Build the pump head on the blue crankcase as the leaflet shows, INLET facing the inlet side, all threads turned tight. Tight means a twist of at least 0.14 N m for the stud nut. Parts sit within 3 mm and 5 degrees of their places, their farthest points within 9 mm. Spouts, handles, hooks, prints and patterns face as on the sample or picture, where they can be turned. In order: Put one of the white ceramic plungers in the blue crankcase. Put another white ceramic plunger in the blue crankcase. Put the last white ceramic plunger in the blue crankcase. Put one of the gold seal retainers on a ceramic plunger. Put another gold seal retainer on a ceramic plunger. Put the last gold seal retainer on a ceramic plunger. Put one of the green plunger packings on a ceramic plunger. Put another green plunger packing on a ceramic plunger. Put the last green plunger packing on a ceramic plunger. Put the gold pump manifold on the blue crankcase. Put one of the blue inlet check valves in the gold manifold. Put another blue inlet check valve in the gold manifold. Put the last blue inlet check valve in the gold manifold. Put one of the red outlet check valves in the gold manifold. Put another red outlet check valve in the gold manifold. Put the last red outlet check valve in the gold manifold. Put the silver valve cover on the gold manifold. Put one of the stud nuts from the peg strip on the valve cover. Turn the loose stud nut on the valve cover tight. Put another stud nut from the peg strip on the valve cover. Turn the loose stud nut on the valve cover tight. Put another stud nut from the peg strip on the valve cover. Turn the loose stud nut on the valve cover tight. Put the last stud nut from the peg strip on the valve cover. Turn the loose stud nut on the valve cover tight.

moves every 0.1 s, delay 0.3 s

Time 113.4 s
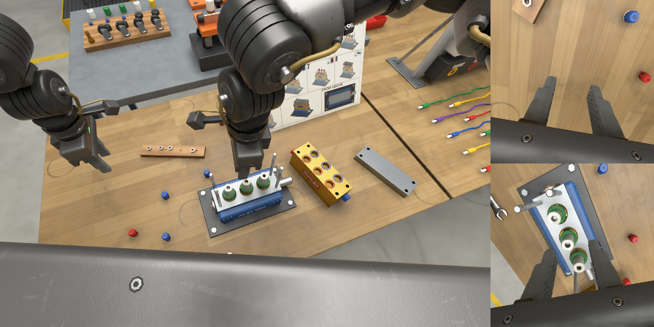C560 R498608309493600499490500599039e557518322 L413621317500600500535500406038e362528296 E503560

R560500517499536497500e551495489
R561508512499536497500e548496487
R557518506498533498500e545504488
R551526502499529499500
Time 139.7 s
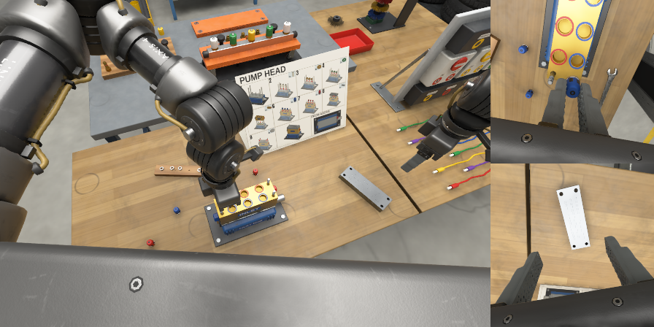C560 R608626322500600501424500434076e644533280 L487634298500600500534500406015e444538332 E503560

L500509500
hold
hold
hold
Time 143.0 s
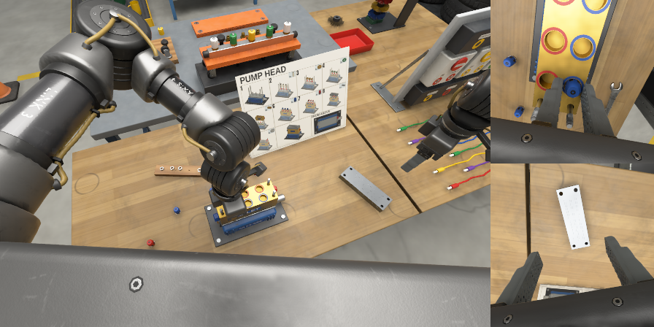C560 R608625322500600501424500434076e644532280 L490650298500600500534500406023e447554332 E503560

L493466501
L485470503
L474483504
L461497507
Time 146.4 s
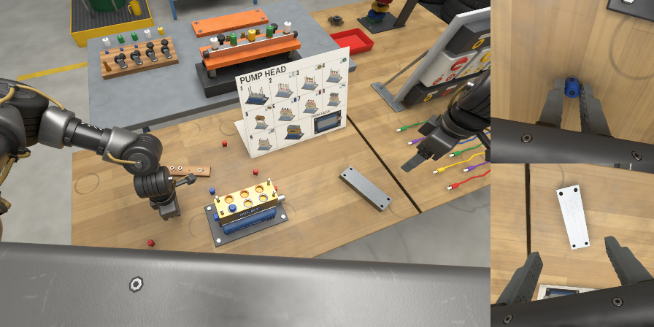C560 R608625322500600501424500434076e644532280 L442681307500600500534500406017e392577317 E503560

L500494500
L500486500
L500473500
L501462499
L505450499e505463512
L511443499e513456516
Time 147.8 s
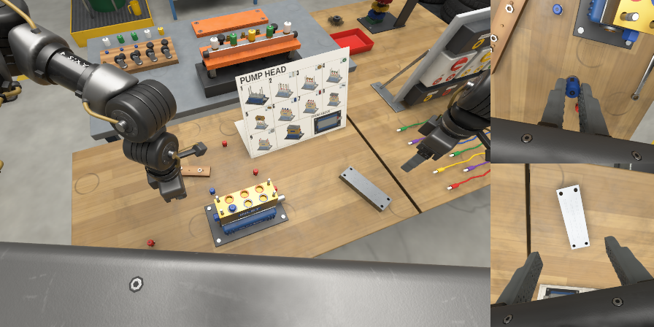C560 R608625322500600501424500434076e644532280 L458639305500600500534500406016e410543329 E503560

L557505495e557504499
L549513495e548513497
L537521496
L525525498
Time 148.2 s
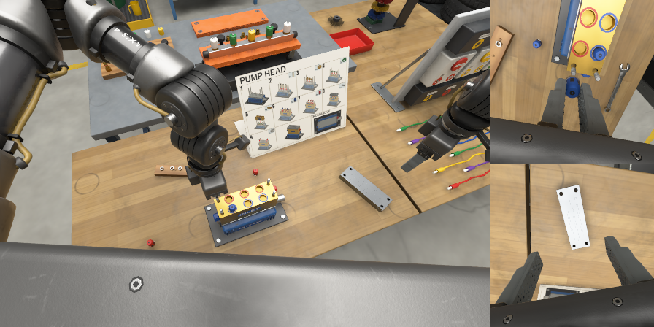C560 R608626322500600501424500434076e644532280 L483631303499600500534500406016e437536332 E503560

L513523499
L505517500
L501509500
hold
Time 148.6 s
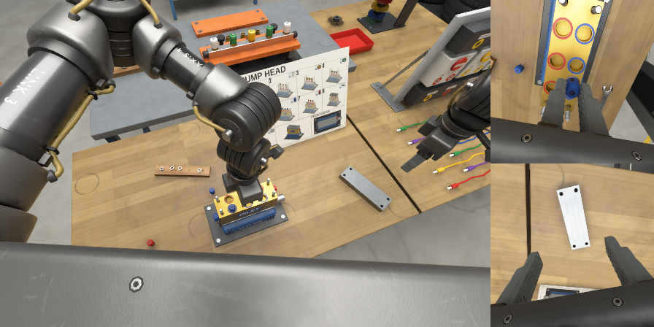C560 R608626322500600501424500434076e644532280 L499639302499600500534500406016e453544331 E503560

hold
hold
L500501500
L500504500
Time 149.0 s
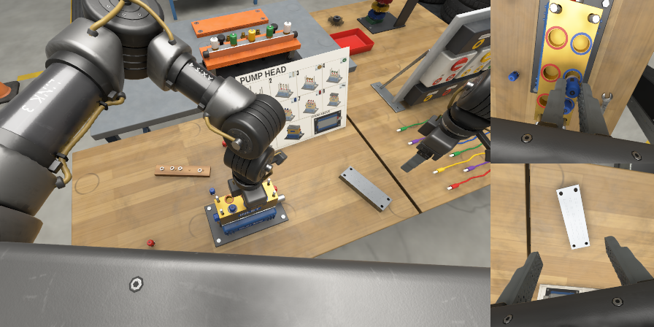C560 R608626322500600501424500434076e644532280 L501644302500600500534500406016e455548330 E503560

L500506500
L500506500
L500506500
L500506500
L500506500
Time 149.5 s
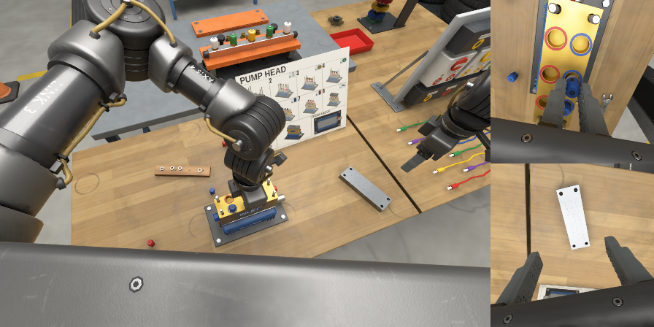C560 R608626322500600501424500434076e644532280 L501645302500600500534500406016e455549330 E503560

L499506499
L499507499
L500508500
L500508500
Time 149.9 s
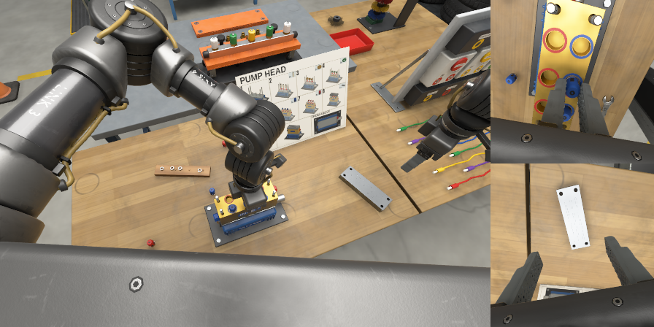C560 R608626322500600501424500434076e644532280 L501647302500600500534500406016e455551330 E503560

L500509500
L499509500
L499509500
L499511500
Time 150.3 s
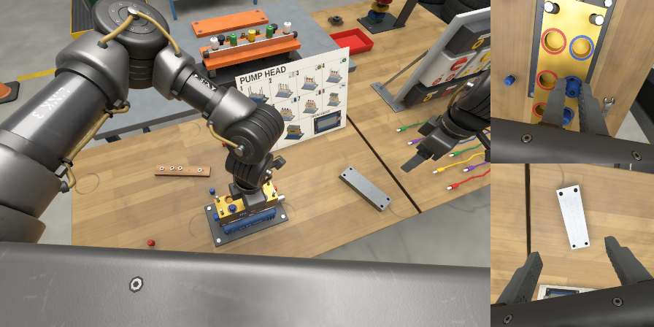C560 R608626322500600501424500434076e644533280 L501649302500600500534500406016e455553330 E503560

L500500501
L500500500
hold
hold
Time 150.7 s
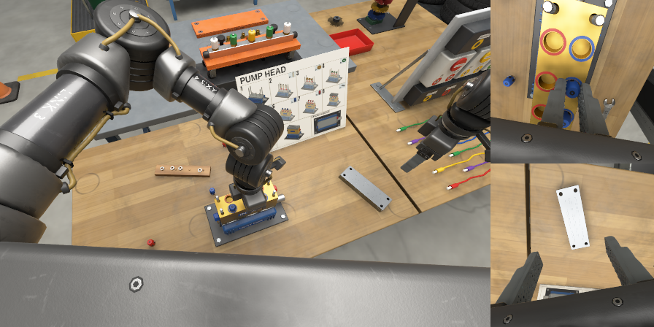C560 R608626323500600501424500434076e644533281 L501650302500600500534500406016e455554331 E503560

hold
hold
L499500500500500500510
L499500500500500500507
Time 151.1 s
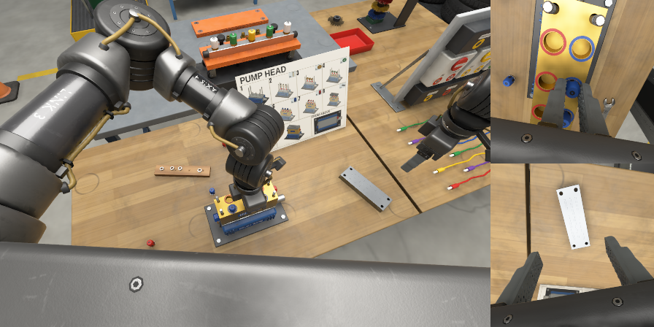C560 R608626322500600501424500434076e644532280 L501650302500600500534500406016e455553330 E503560

hold
hold
L500499499
L500493500
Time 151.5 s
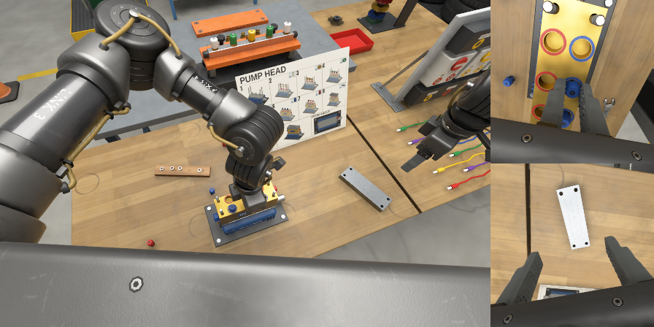C560 R608626322500600501424500434076e644532280 L501650302500600500534500406024e455553330 E503560

L500487500
L498483502
L493483504
L483486512
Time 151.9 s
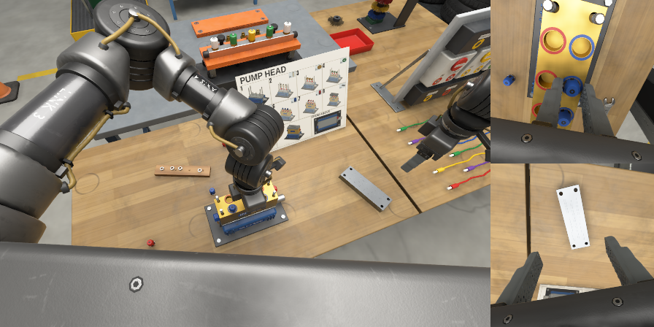C560 R608626322500600501424500434076e644532280 L501649302500600500534500406023e455553330 E503560

L472492520500500500508
L459501529
L453510534
L454523533
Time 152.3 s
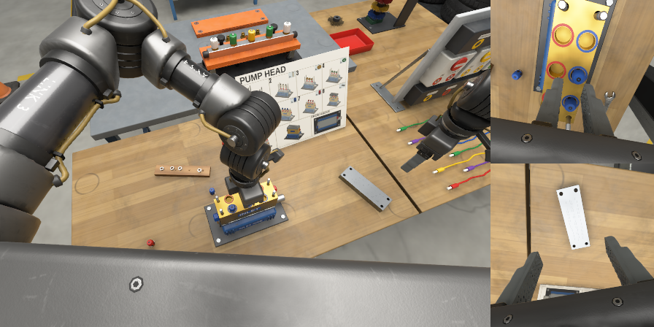C560 R608626322500600501424500434076e644532280 L498643304500600500534500406023e451547331 E503560

L460533529
L470542521e471527496
L479545515e480531495
L487544509e491531495
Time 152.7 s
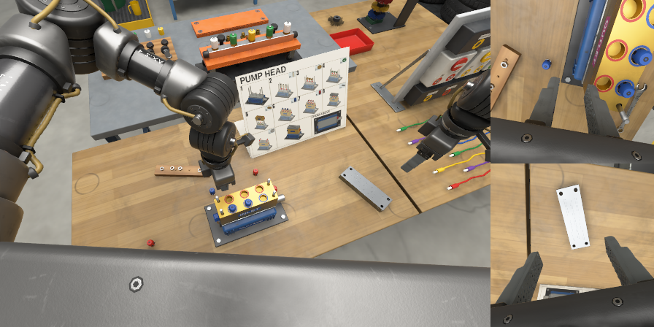C560 R608626322500600501424500434076e645532280 L481646316500600500534500406031e430548333 E503560

L493537505e497525496
L498527502
L500518501
L500509500
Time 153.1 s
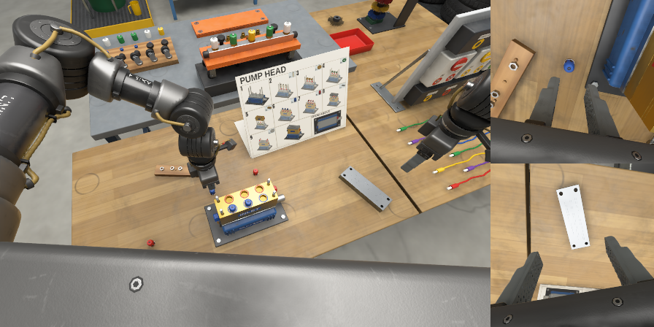C560 R608626322500600501424500434076e644533280 L471664323500600500534500406031e421561331 E503560

hold
hold
L500500500
L500504500
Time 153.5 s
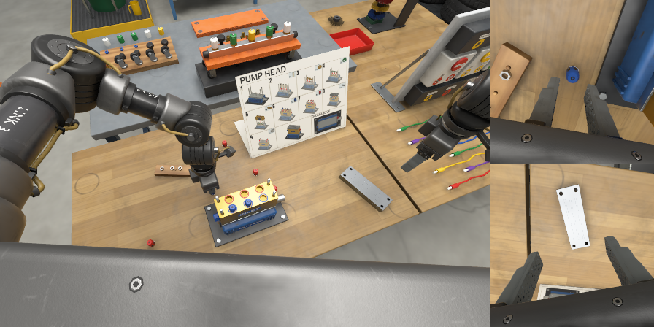C560 R608625322500600501424500434076e644532280 L470672324500600500534500406031e421566330 E503560

L500510500
L500516500
L500519499
L500517500
L501513500500500499500
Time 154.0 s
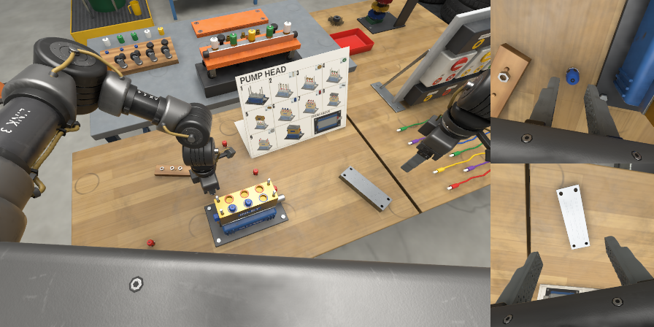C560 R608625322500600501424500434076e644532280 L470674324500600500534500406031e422568329 E503560

L500506500
hold
hold
L500500500
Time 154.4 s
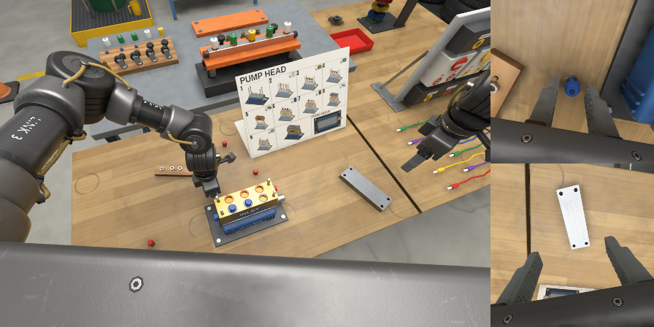C560 R608626322500600501424500434076e644532280 L470681324500600500534500406031e423573328 E503560

L500500500500500500469
hold
L500500500
hold
hold
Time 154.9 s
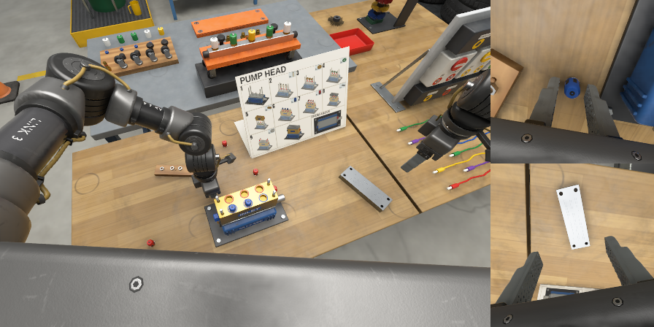C560 R608626322500600501424500434076e644532280 L470681324500600500534500406031e422573328 E503560

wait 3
L500495500
L500488500
L500477499
L502466498
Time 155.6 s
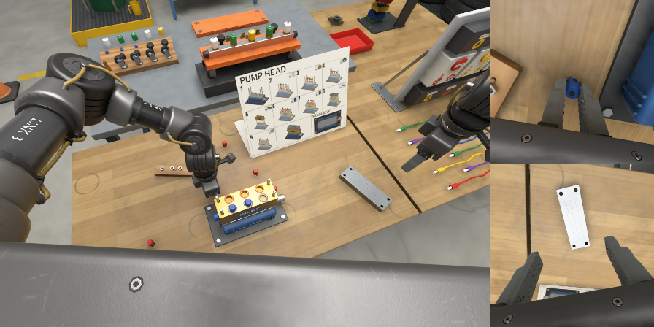C560 R608626322500600501424500434076e644532280 L470681324500600500534500406016e422573328 E503560

L506455497
L510449495
L517447492e515460507
L525448489
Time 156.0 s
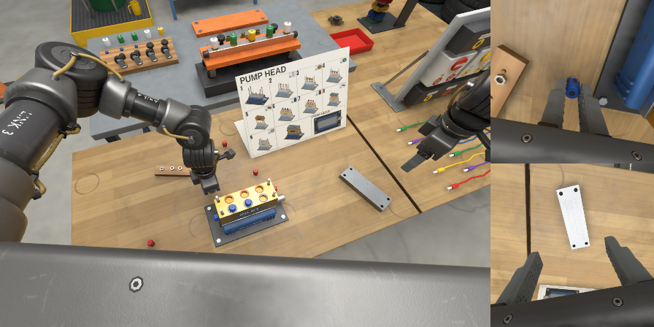C560 R608626322500600501424500434076e644532280 L471673324501600500534500406016e421567329 E503560

L533453485
L539460482
L545469480
L548478478
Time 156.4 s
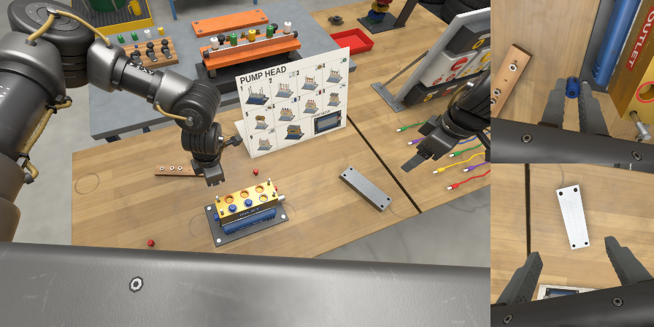C560 R608625322500600501424500434076e645532280 L477652321501600501534500406016e426552332 E503560

L547489479
L542498481
L534508485
L526513489
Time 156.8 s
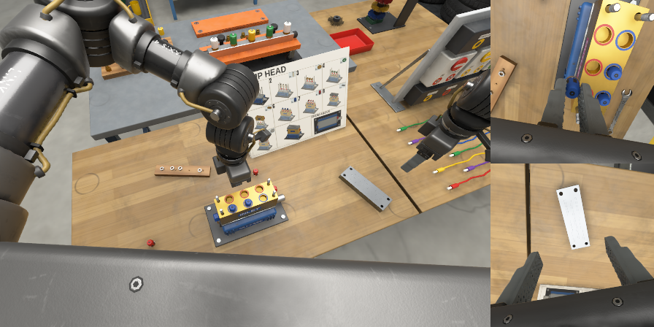C560 R608626322500600501424500434076e644532280 L495638313500600500534500406016e443543332 E503560

L515514494
L507513497
L502508499
hold
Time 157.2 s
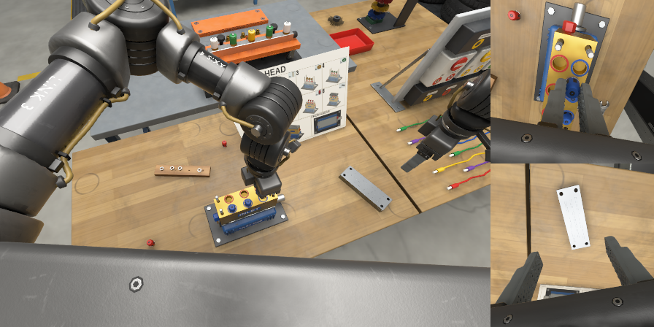C560 R608626322500600501424500434076e644532280 L509640307500600500534500406016e459546329 E503560

hold
hold
L500501500
L500503500
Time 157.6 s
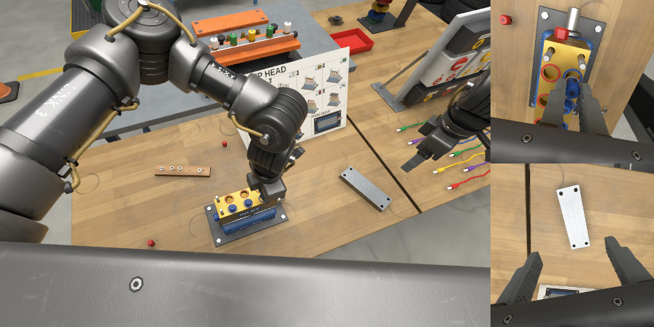C560 R608626322500600501424500434076e644532280 L511644306500600500534500406016e461549329 E503560

L501505500
L501506500
L500506500
L500506499
L499506499
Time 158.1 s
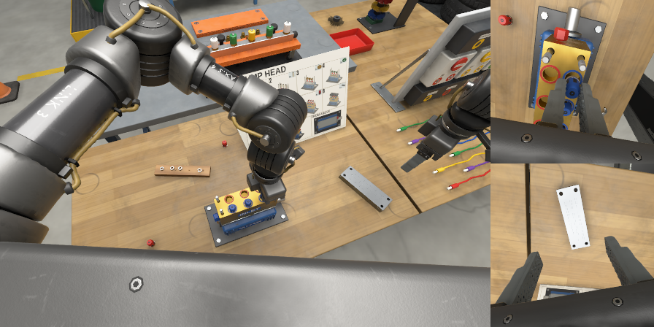C560 R608626322500600501424500434076e644532280 L511645306500600500534500406016e462550329 E503560

L499506500
L500507500
L500509500e503502499
L500510500e505505498
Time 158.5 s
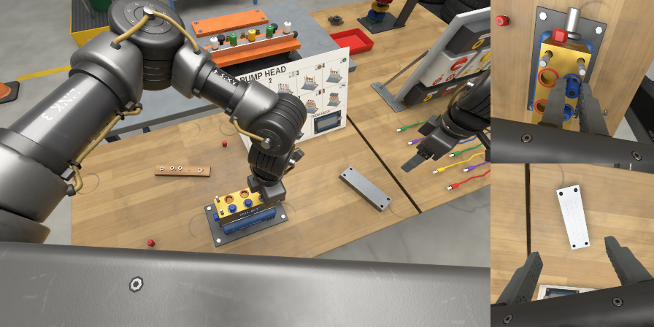C560 R608626322500600501424500434076e644532280 L512647306500600500534500406016e462552328 E503560

L500510500500500500500
L500511500
L500511500500500500500
L500510500
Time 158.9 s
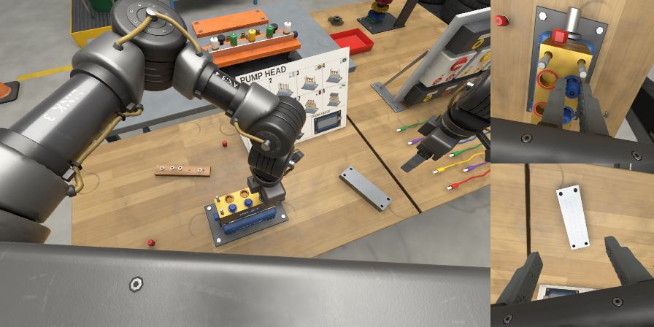C560 R608626322500600501424500434076e645533280 L512649306500600500534500406016e463552328 E503560

L500500500
hold
hold
hold
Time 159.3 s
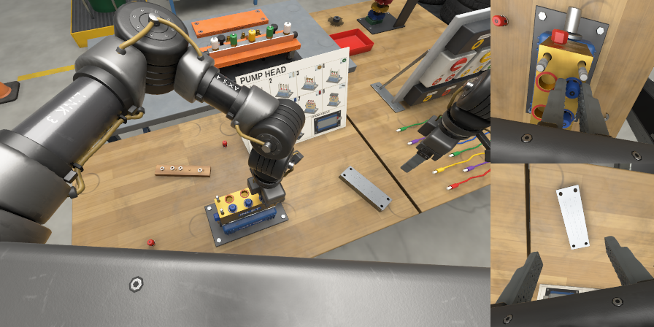C560 R608626323500600501424501434076e645533280 L512650306500600501534500406016e463553329 E503560

hold
hold
L500500500500500500510
L500500500500500500507
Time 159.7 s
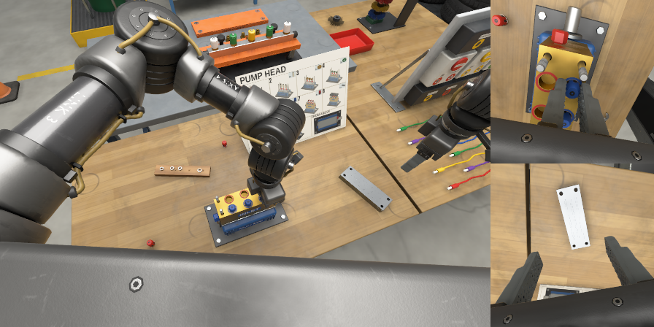C560 R608626322500600501424500434076e644532280 L512650306500600500534500406016e463553328 E503560

hold
hold
L500497500
L500491500
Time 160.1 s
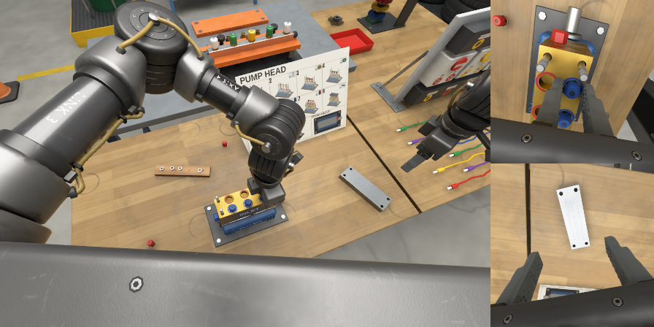C560 R608626322500600501424500434076e644532280 L512650306500600500535500406026e463553328 E503560

L499482501
L499473503500502500500
L499469509500506500500
L498471519500512500500
